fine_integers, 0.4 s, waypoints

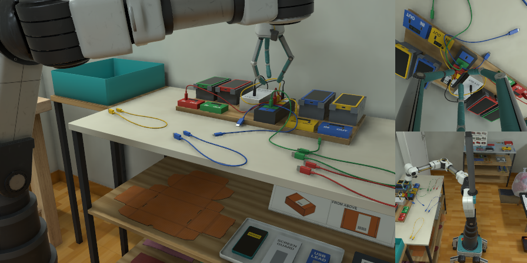R 741 -294 157, 26 1 -96, -5 100 0, 40, tips 0 -26 200, 23 13 199, -23 13 199. Base. Camera -305 -700 403, 78 51 -36, 55 -84 0
74123,-29433,15701,-663,28734,114,3981,0,-2627,19953,2294,1319,19944,-2278,1293,19934,0,0,0

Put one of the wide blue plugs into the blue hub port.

73205,-27977,15639,250,29138,226,3669,0,-2327,19953,2096,1220,19944,-2079,1193,19934,-17,-7,0
